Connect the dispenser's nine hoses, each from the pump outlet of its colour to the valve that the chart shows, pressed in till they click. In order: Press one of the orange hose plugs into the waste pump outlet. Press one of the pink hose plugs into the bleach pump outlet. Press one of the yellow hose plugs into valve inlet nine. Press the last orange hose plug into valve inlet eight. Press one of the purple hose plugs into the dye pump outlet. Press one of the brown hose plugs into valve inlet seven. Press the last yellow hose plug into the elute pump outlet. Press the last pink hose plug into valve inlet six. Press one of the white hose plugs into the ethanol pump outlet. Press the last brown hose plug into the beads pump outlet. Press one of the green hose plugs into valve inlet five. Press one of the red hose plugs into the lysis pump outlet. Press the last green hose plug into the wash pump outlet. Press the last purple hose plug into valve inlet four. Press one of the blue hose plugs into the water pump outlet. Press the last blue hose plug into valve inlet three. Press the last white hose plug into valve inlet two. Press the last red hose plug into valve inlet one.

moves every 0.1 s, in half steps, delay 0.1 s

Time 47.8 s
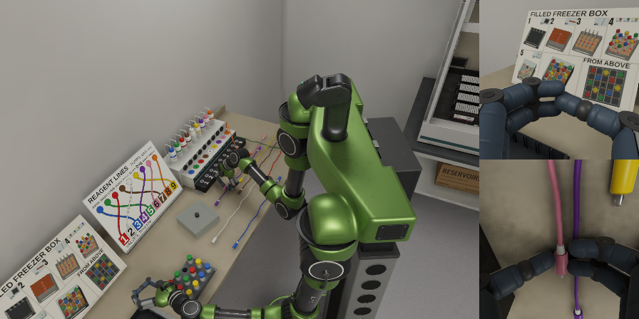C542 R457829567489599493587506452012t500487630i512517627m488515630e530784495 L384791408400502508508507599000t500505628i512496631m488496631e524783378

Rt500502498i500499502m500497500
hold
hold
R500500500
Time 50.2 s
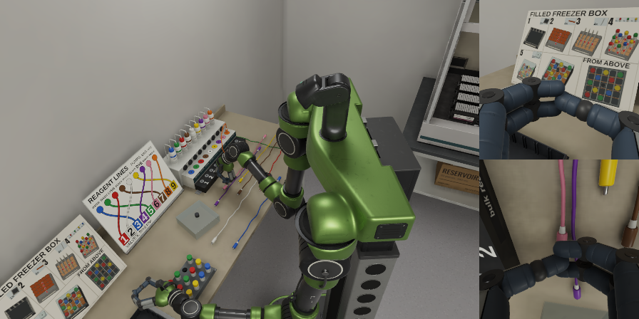C542 R457820568489599493588506452000t500500626i512504628m488501629e530784496 L384791408400502508508507599000t500505628i512496631m488496631e524783378

Rt500495502i500504502m500503501
hold
Rt500497501i500502501
hold
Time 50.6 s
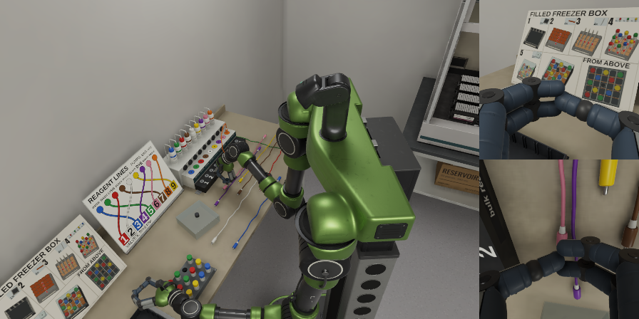C542 R457820568489599493588506452000t500495627i512507630m488504630e530784496 L384791408400502508508507599000t500505628i512496631m488496631e524783378

Ri500499500
hold
Rt500502499i500498499m500499499
Rt500510493i500491495m500492495
Rt500515488i500487492m500487492
Rt500510492i500491494m500491494
Rt500504497i500496497m500495497
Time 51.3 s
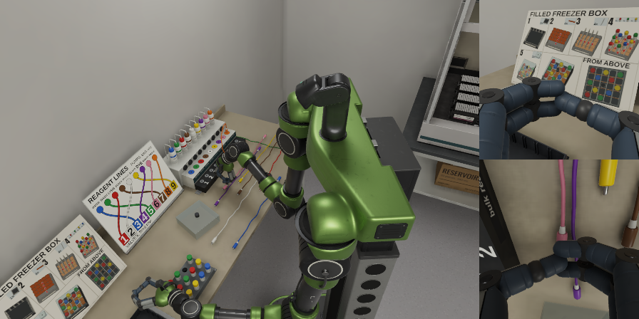C542 R457820568489599493588506452000t500499624i512503628m488502629e530784496 L384791408400502508508507599000t500505628i512496631m488496631e524783378

Rt500500501i500501500m500499500
Rt500496503i500503502m500502502
Rt500496503i500503502m500503502
hold
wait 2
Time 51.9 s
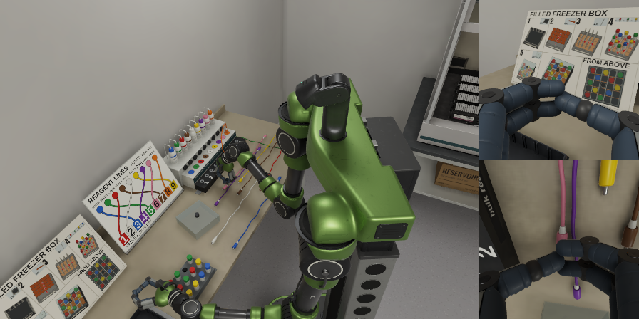C542 R457820568489599493588506452000t500495627i512506630m488505631e530784496 L384791408400502508508507599000t500505628i512496631m488496631e524783378

Rt500499500
Rt500501499i500498499m500498499
Rt500510492i500491494m500492494
Rt500517486i500485490m500486490
Rt500516485i500486490m500486489
Rt500510491i500491494m500490493
Rt500506495i500495497m500494497
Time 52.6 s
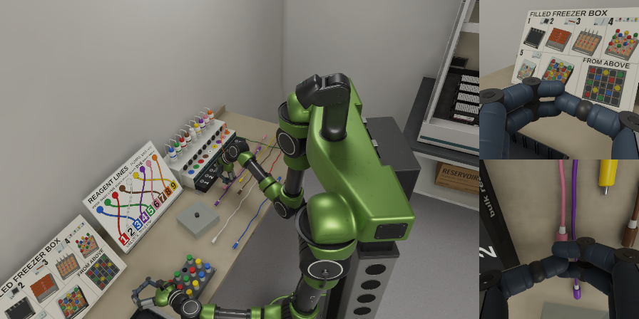C542 R457820568489599493588506452000t500499623i512502628m488502628e530784496 L384791408400502508508507599000t500505628i512496631m488496631e524783378

Rt500502498i500498499m500497499
Rt500499501i500501501m500500501
Rt500495503i500504503m500503503
Rt500495504i500505503m500504503
Rt500495503
hold
Rt500501499i500498499m500499499
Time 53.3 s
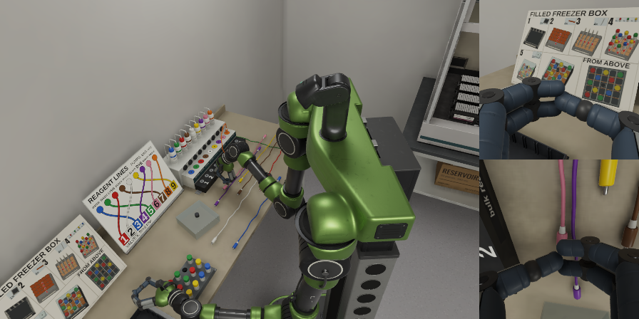C542 R457820568489599493588506452000t500494627i512507631m488505631e530784496 L384791408400502508508507599000t500505628i512496631m488496631e524783378

Rt500511492i500491494m500491494
Rt500518484i500485489m500485488
Rt500517486i500486490m500485489
Rt500510492i500491494m500490494
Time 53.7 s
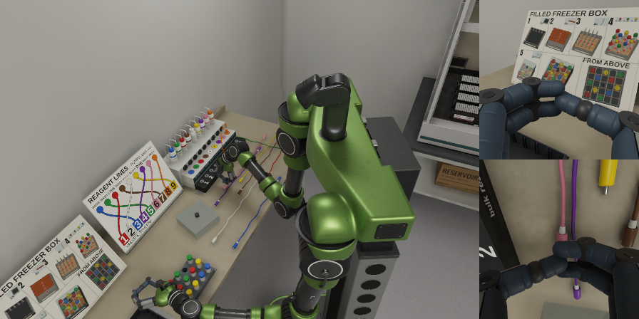C542 R457820568489599493588506452000t500499623i512502627m488502627e530784496 L384791408400502508508507599000t500505628i512496631m488496631e524783378

Rt500506496i500495498m500494498
Rt500502499i500498500m500497500
Rt500499501i500502501m500500501
Rt500495503i500504503m500504503
Rt500495503i500505502m500505503
Rt500495503
hold
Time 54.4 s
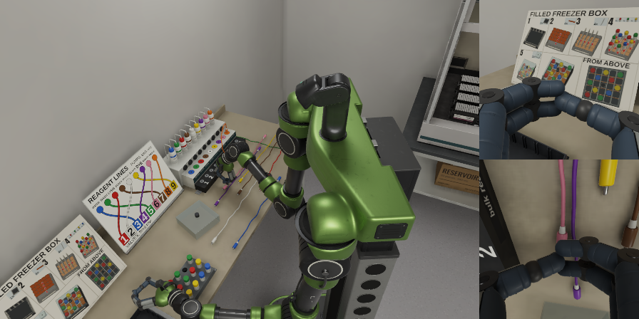C542 R457820568489599493588506452000t500496626i512506630m488505631e530784496 L384791408400502508508507599000t500505628i512496631m488496631e524783378

Rt500505497i500496498m500495497
Rt500514490i500488493m500488492
Rt500520483i500483488m500483487
Rt500514488i500487491m500487490
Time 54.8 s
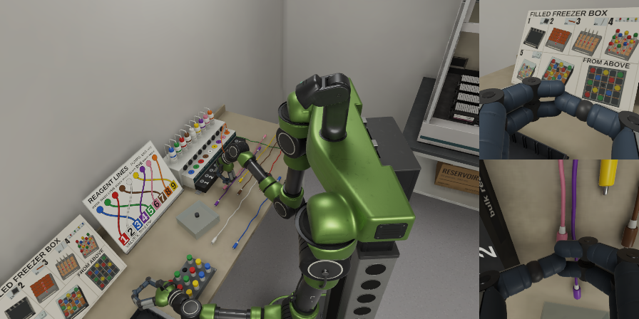C542 R457820568489599493588506452000t500499624i512503628m488502629e530784496 L384791408400502508508507599000t500505628i512496631m488496631e524783378

Rt500509493i500493495m500491495
Rt500505497i500496498m500495498
Rt500501499i500499500m500498500
Rt500498502i500502502m500501502
Rt500494503i500505503m500504503
hold
Rm500504502
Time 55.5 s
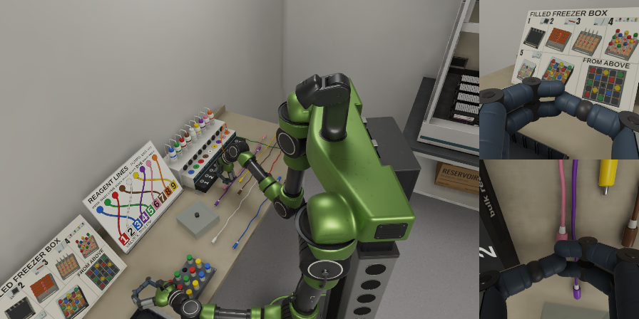C542 R457820568489599493588506452000t500497625i512505630m488503630e530784496 L384791408400502508508507599000t500505628i512496631m488496631e524783378

Rt500497502m500502501
Rt500503498i500497498m500497498
Rt500512492i500490494m500489493
Rt500519484i500484489m500483488
Rt500515488i500487491m500486490
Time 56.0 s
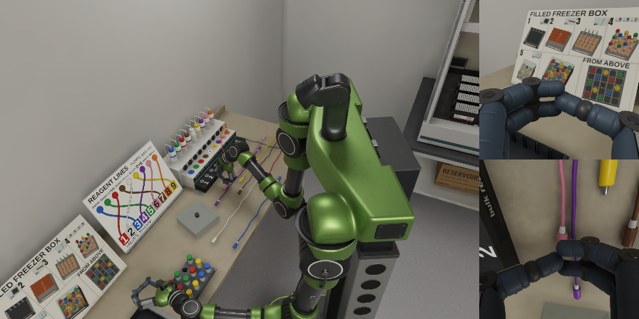C542 R457820568489599493588506452000t500497625i512505629m488503630e530784496 L384791408400502508508507599000t500505628i512496631m488496631e524783378

Rt500510493i500492495m500491494
Rt500505496i500496498m500495497
Rt500502499i500499500m500498499
Rt500498501i500502501m500501501
Rt500495504i500505503m500504503
Rt500495503
Ri500504502m500503502
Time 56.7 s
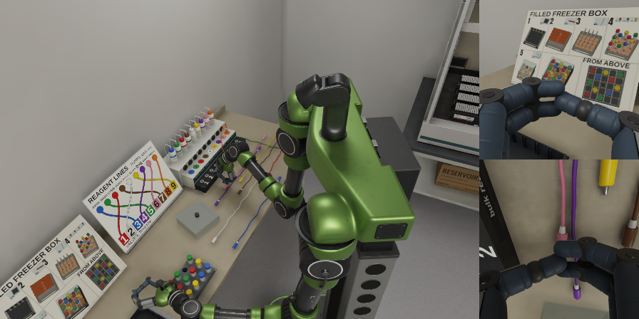C542 R457820568489599493588506452000t500498624i512504629m488503629e530784496 L384791408400502508508507599000t500505628i512496631m488496631e524783378

Ri500502501
Rt500502499i500498499m500498499
Rt500511492i500490494m500491494
Rt500518485i500484489m500484488
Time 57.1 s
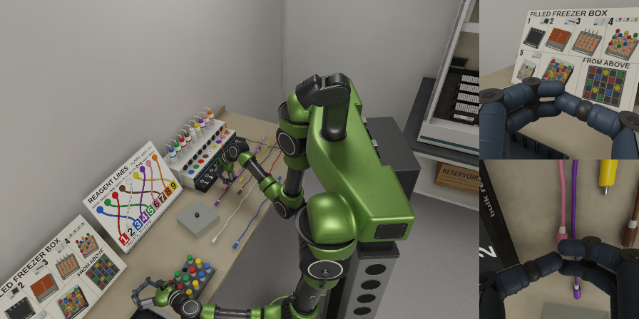C542 R457820568489599493588506452000t500495626i512507630m488505631e530784496 L384791408400502508508507599000t500505628i512496631m488496631e524783378

hold
Rt500510492i500491495m500490494
Rt500506496i500495498m500494497
Rt500502498i500499499m500497499
Rt500499501i500502501m500500501
Rt500495503i500504503m500503503
Rt500494504i500505503m500504503
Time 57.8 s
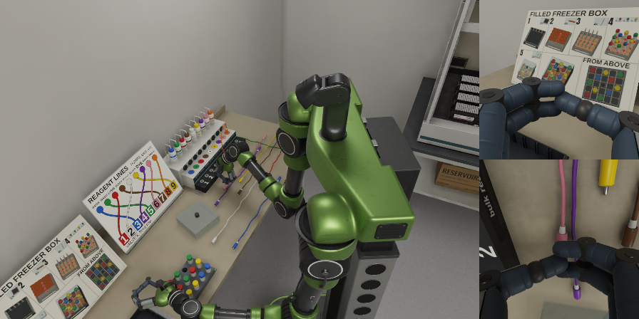C542 R457820568489599493588506452000t500499624i512503628m488502628e530784496 L384791408400502508508507599000t500505628i512496631m488496631e524783378

Rt500495503m500504502
Ri500502501
Rt500503497i500497498m500498498
Rt500513490i500489493m500490493
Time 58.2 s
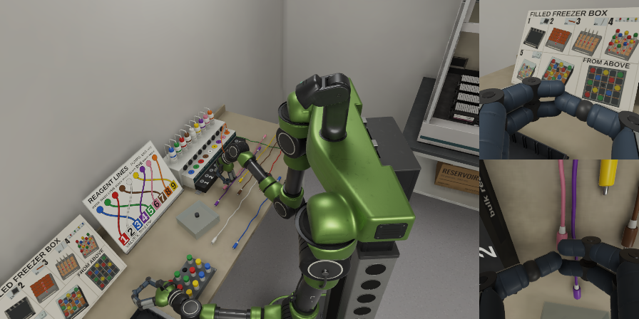C542 R457820568489599493588506452000t500493627i512508631m488506631e530784496 L384791408400502508508507599000t500505628i512496631m488496631e524783378

Rt500519483i500483488m500483488
Rt500516486
Rt500511492i500491495m500490494
Rt500507496i500495498m500494497
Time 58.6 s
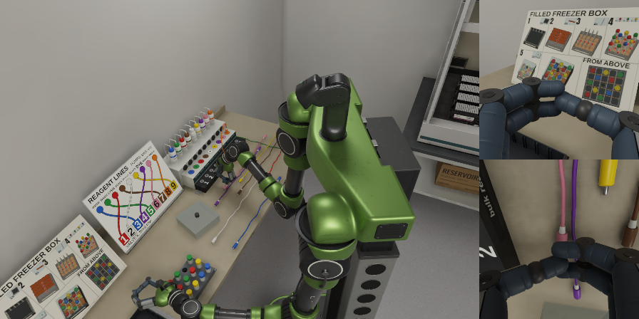C542 R457820568489599493588506452000t500499623i512502628m488501628e530784496 L384791408400502508508507599000t500505628i512496631m488496631e524783378

Rt500503498i500498499m500497499
Rt500499500i500501501m500500501
Rt500496502i500504502m500503502
Rt500494503i500505503m500505503
Rt500495503
hold
Rt500501500i500500499m500499499
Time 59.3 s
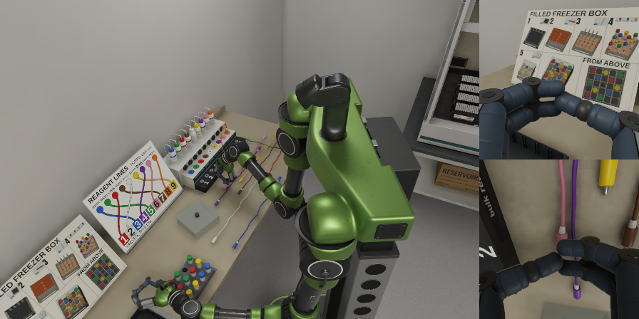C542 R457820568489599493588506452000t500494626i512507631m488505631e530784496 L384791408400502508508507599000t500505628i512496631m488496631e524783378

Rt500511494i500492495m500491495
Rt500518486i500485490m500485489
Rt500517486i500485490m500485489
Rt500511491i500491494m500490493
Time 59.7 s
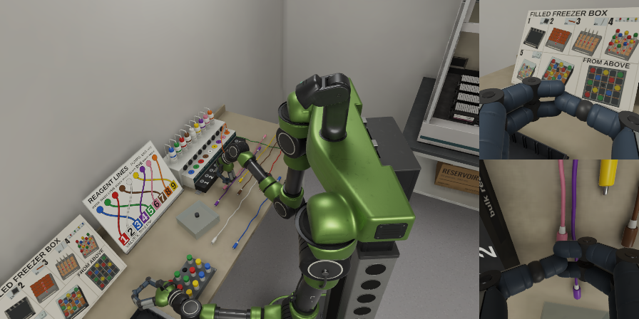C542 R457820568489599493588506452000t500500623i512503628m488502628e530784496 L384791408400502508508507599000t500505628i512496631m488496631e524783378

Rt500506496i500495498m500493497
Rt500503498i500498499m500497499
Rt500499501i500501501m500500501
Rt500496502i500504502m500503502
Rt500494503i500505502m500504502
Ri500504502m500503502
hold
Rt500501500i500499500m500499500
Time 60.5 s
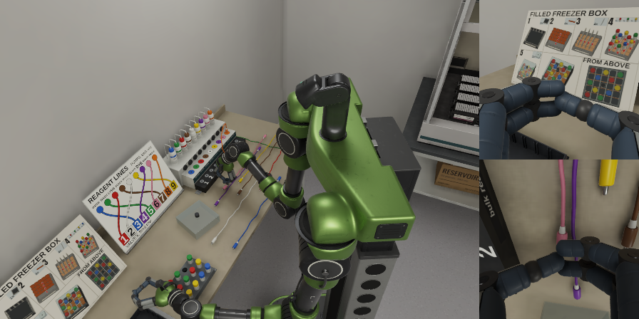C542 R457820568489599493588506452000t500495626i512507630m488505630e530784496 L384791408400502508508507599000t500505628i512496631m488496631e524783378

Rt500510493i500492495m500492495
Rt500518486i500485490m500485489
Rt500517486i500485490m500485489
Rt500511491i500491494m500490493
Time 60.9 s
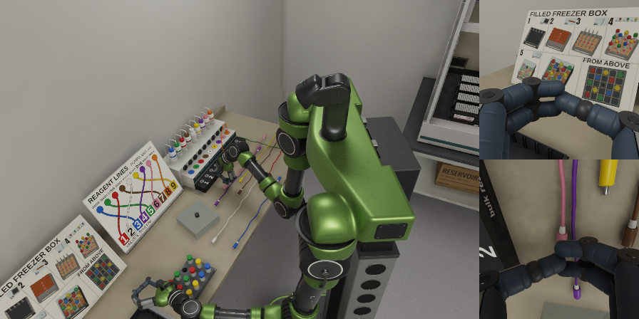C542 R457820568489599493588506452000t500499624i512503628m488502629e530784496 L384791408400502508508507599000t500505628i512496631m488496631e524783378

Rt500506496i500495498m500494497
Rt500503498i500498499m500497499
Rt500499501i500501501m500500501
Rt500496502i500504502m500503502
Rt500494503i500505502m500504502
Ri500504502m500503502
hold
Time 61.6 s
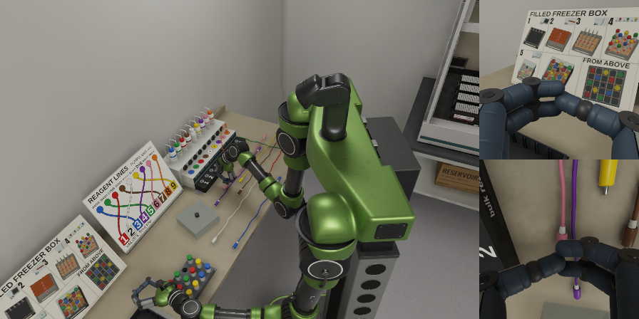C542 R457820568489599493588506452000t500496625i512506630m488504630e530784496 L384791408400502508508507599000t500505628i512496631m488496631e524783378

Rt500501500i500499500m500499500
Rt500510493i500491495m500492495
Rt500517486i500485490m500485489
Rt500517486i500485490m500485489
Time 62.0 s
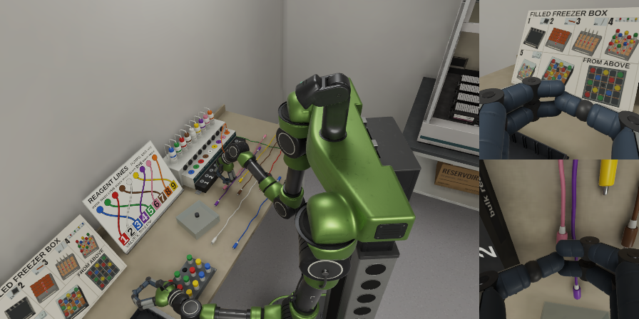C542 R457820568489599493588506452000t500497624i512504629m488503629e530784496 L384791408400502508508507599000t500505628i512496631m488496631e524783378

Rt500511492i500491494m500490494
Rt500506496i500495497m500494497
Rt500503498i500498499m500497499
Rt500499501i500501501m500500501
Rt500496503i500504503m500503503
Rt500494504i500505503m500504503
Rt500495503
hold
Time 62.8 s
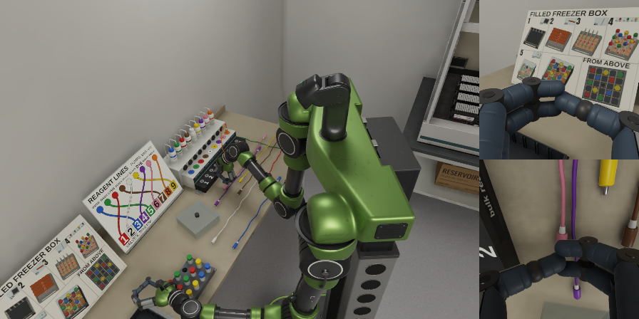C542 R457820568489599493588506452000t500497625i512505630m488503630e530784496 L384791408400502508508507599000t500505628i512496631m488496631e524783378

Rt500500499i500499499m500500499
Rt500510492i500491494m500492494
Rt500518485i500485489m500485489
Rt500518485i500485489m500484489
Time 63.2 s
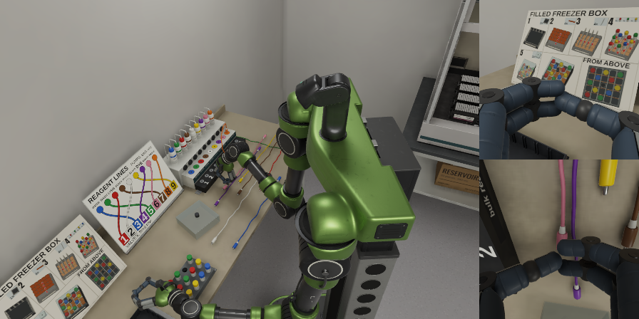C542 R457820568489599493588506452000t500495625i512506630m488504630e530784496 L384791408400502508508507599000t500505628i512496631m488496631e524783378

Rt500512491i500490494m500489493
Rt500508495i500494497m500493496
Rt500504497i500497499m500496498
Rt500501500i500500501m500499501
Rt500497502i500503502m500502502
Rt500494503i500505503m500505503
Rt500494503
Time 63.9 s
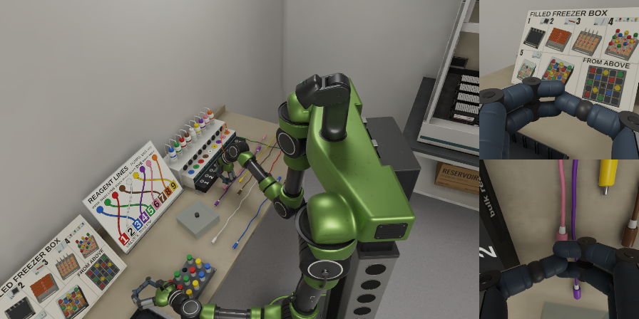C542 R457820568489599493588506452000t500499624i512504629m488502629e530784496 L384791408400502508508507599000t500505628i512496631m488496631e524783378

Rm500504502
Rt500499500i500500499m500501500
Rt500510493i500492495m500492495
Rt500518486i500486490m500485490
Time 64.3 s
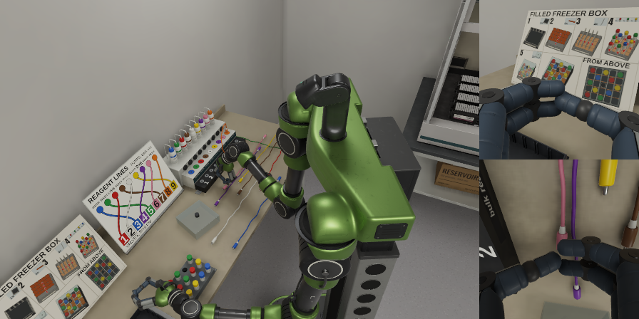C542 R457820568489599493588506452000t500493627i512507630m488506631e530784496 L384791408400502508508507599000t500505628i512496631m488496631e524783378

Rt500518485i500485490m500484489
Rt500512490i500489493m500488492
Rt500508494i500493497m500492496
Rt500504497i500497499m500495498
Rt500501499i500500501m500498500
Rt500497502i500503502m500501502
Rt500494503i500505503m500505503
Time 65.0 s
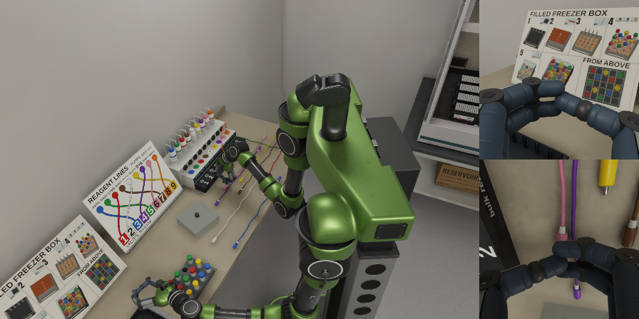C542 R457820568489599493588506452000t500499624i512503628m488501628e530784496 L384791408400502508508507599000t500505628i512496631m488496631e524783378

Ri500505502
hold
Rt500499501i500501500m500501500
Rt500509494i500492495m500493495
Rt500517487i500485490m500486490
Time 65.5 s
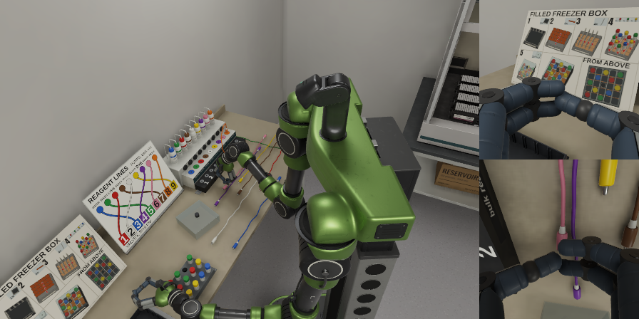C542 R457820568489599493588506452000t500494626i512508630m488506631e530784496 L384791408400502508508507599000t500505628i512496631m488496631e524783378

Rt500518485i500484489m500484489
Rt500512490i500489493m500488492
Rt500508494i500494496m500492496
Rt500504497i500497499m500496498
Rt500501499i500500501m500498500
Rt500497502i500503502m500502502
Rt500494504i500505503m500505504
